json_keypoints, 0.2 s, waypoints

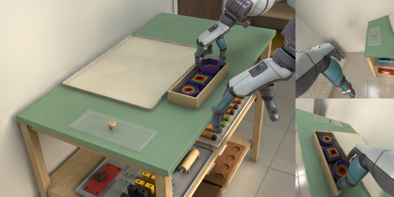R 612 -198 65, 0 1 -100, 94 34 0, 47, tips 22 12 154, 22 103 155, 9 56 79. L 468 442 257, 0 0 -100, -94 -35 0, 119, tips 22 14 152, 30 -130 154, 6 -130 154. Base. Camera 492 1254 843, 22 -81 -54, -97 -22 -6
{"right": {"points": [612.5, -198.8, 184.6, 580.6, -208.9, 64.5, 644.0, -186.1, 64.6], "thumb": [21.6, 11.7, 153.5], "index": [21.8, 103.0, 154.8], "middle": [8.9, 55.9, 79.0]}, "left": {"points": [468.3, 442.5, 376.6, 403.3, 418.0, 256.5, 533.6, 466.6, 256.6], "thumb": [21.5, 13.7, 151.9], "index": [29.9, -129.7, 153.6], "middle": [5.8, -130.2, 154.5]}, "base": [0.0, 0.0, 0.000]}

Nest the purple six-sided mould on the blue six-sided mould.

{"right": {"points": [612.0, -198.9, 179.1, 587.3, -206.4, 59.0, 636.3, -188.8, 59.1], "thumb": [22.3, 21.6, 153.3], "index": [22.4, 94.5, 154.6], "middle": [8.9, 56.0, 78.9]}, "base": [0.1, 0.0, 0.000]}
